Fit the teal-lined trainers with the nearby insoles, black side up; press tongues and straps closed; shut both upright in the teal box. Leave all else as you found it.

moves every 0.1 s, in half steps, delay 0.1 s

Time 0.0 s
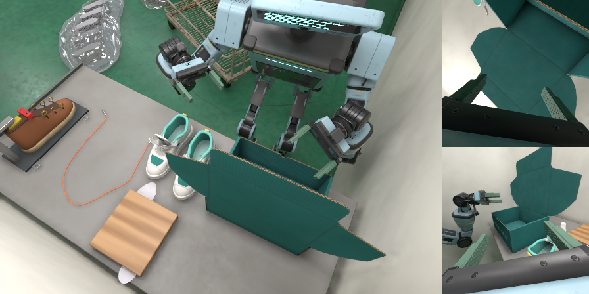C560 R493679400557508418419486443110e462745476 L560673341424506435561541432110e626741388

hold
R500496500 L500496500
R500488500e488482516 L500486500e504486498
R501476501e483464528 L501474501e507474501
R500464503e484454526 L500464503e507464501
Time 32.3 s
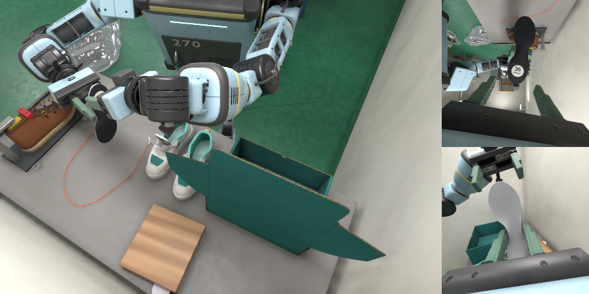C560 R431643356575502434435484426034e353678449 L442621353430552548436483425076e523632376

hold
hold
hold
hold
L481510515499494504500e511526494
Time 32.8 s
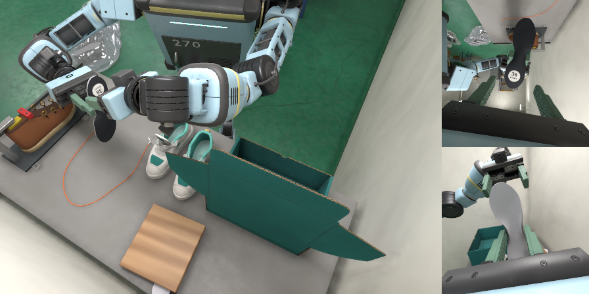C560 R431642356576501435436483425034e353679449 L442621353430552548436483425076e524632376

L460520532497490506500
L455526535499492504500
L457526526
L474516514
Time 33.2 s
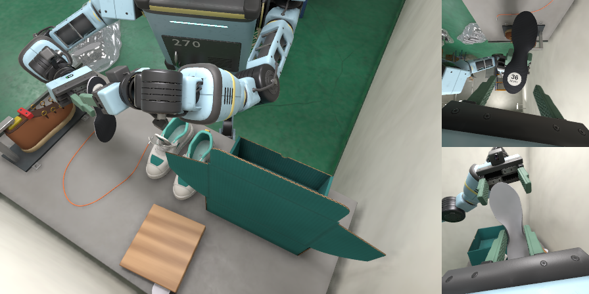C560 R431642356576501435436483425034e354678450 L434625359426551544440480422076e523640376

L492506506
hold
hold
hold
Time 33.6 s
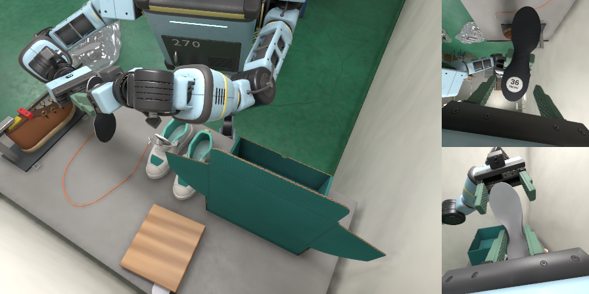C560 R431642356576501435436483425034e354678449 L432626360426551544440480422076e523641376

hold
hold
L500498500
hold
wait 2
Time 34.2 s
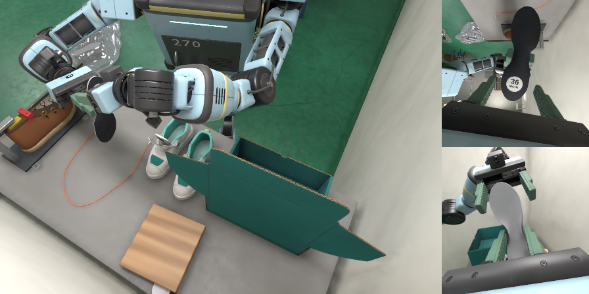C560 R431642356576501435436483425034e354678450 L432626360426551544440480422076e523641376

L500500500500500500466
hold
hold
hold
hold
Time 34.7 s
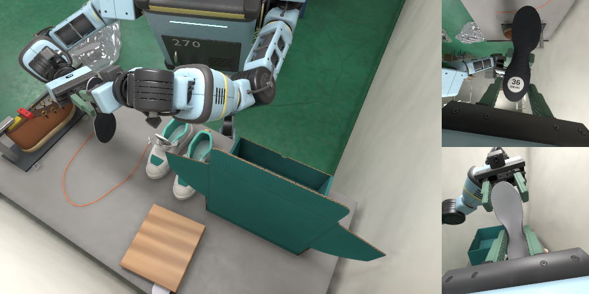C560 R431642356576501435436483425034e354678450 L432626360426551544440480422043e523641376

hold
hold
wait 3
R500500500500500500535
hold
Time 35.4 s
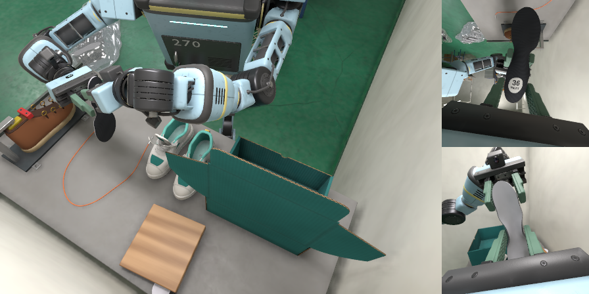C560 R431642356576501435436483425034e354678449 L432626360426551544440480422043e523641376

hold
hold
hold
hold
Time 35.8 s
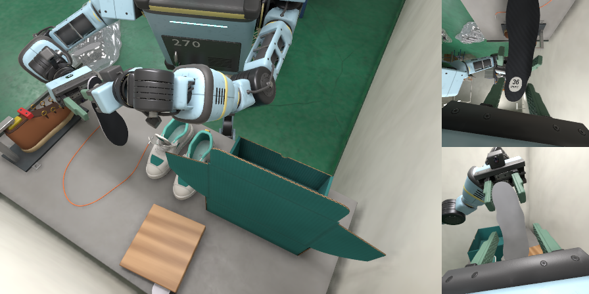C560 R431642356576501435436483425069e354678449 L432626360426551544440480422043e523641376

R490502508496498504500 L504498496
R471504523492496512500 L512492490
R467510527487492523500 L519490491499504499500
R478514518482490535500 L522494496494510497500
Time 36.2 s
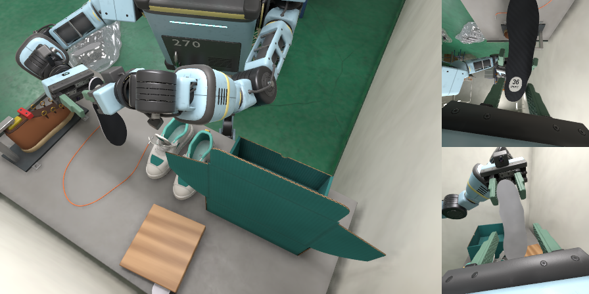C560 R427643360578504437440473425069e352678454 L434625359426551544439480423043e524639376

R490518505478488545500 L523502505488522495500
R496520496475486548500 L523512516481534494500
R497520494474486549500 L522520526476544491500e488458510
R497520494474486549500 L524524530474548490500e492446509
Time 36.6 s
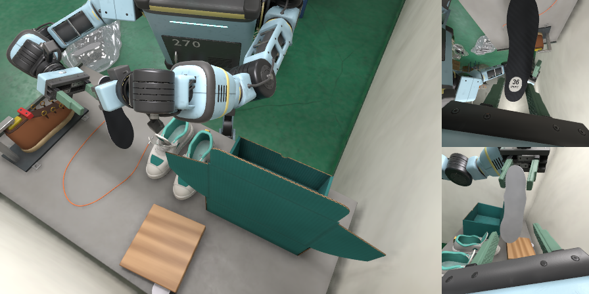C560 R425647360579521443463442427069e352676451 L439627362441561553422474443043e521633377

R498520493474486549500 L527520530474546490500e493448510
R500522492474486552500 L528522528474546490500e492452512
R500516494479488541500 L522518520480536492500e492464509
R499508499491494519500 L510510509491518495500
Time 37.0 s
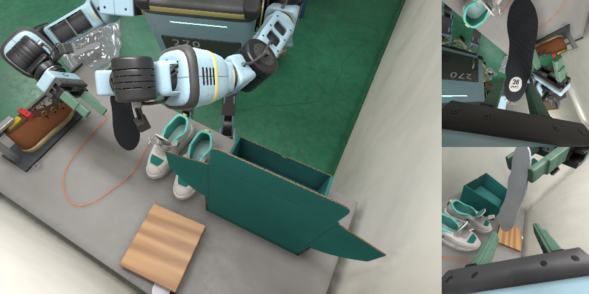C560 R425651359575538446495422438069e352672445 L445632367464574557407473476043e520623379

hold
L500500500500500500500
R500500500
hold
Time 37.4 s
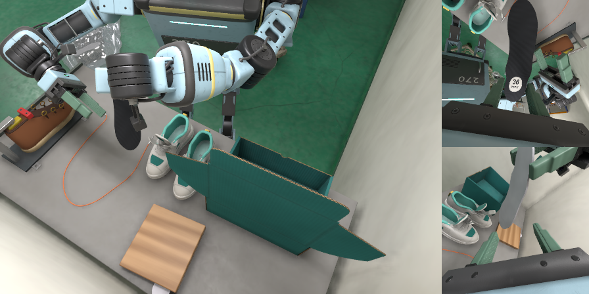C560 R424651359574539446497421438069e352671445 L445632368466575557406474478043e520623379

hold
hold
hold
hold
